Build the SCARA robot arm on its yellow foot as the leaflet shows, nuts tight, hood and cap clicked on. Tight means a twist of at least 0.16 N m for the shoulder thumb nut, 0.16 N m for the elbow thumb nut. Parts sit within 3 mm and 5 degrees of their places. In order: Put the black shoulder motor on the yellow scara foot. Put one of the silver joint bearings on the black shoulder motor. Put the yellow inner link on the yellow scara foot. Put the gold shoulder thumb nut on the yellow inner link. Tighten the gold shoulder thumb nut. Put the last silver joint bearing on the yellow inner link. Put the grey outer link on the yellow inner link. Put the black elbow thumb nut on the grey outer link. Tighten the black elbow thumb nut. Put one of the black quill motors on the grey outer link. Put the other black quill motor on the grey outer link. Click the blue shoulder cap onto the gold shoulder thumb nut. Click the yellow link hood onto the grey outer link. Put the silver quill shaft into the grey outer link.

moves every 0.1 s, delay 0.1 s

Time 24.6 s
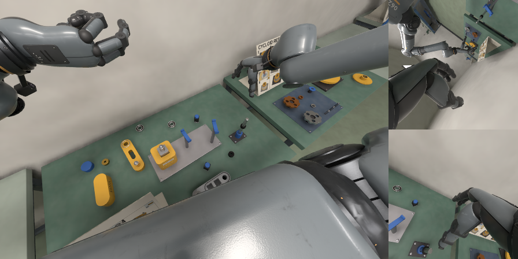C558 R545591362499600500465500594096t517487622i529606623m506607625r487540567e592492275 L448530333517501599401498517054t517489624i527418625m506418625r487460566e370543216

L455516516463472454500
L452521513465470457500e501504486
L450523509469469463500e501509490
L450526503472470470500e501513493
L452523497476471476500e501514494
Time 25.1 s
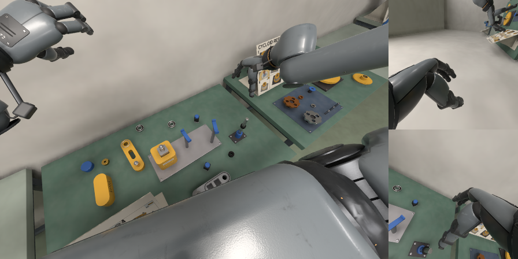C558 R545591362499600500465500594096t517487622i529606623m506607625r487540567e592492275 L425541339492555583431557456054t517489624i527418625m506418625r487460566e371543211

L456522491478474482500e500515496
L461520485479478486500e501514495
L466518481480481489500e501512496
L472518477481484490500e502511498
Re499500500 L477517475481486491500e501511497
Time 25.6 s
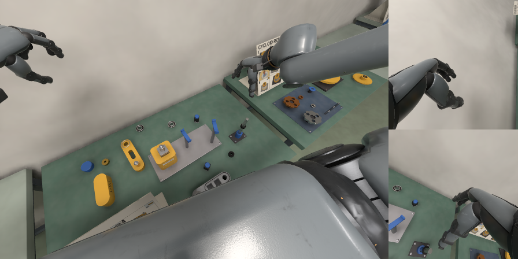C558 R545592362499600500465500594096t517487622i529606623m506607625r487540567e593493276 L401555331486588545483543411054t517489624i527418625m506418625r487460566e372553207

L481515474482489493500e501509497
L485514474483491494500e501507497
L488512474485493494500e502506498
L491509476486495495500e501505497
L494508478488496495500e501504497
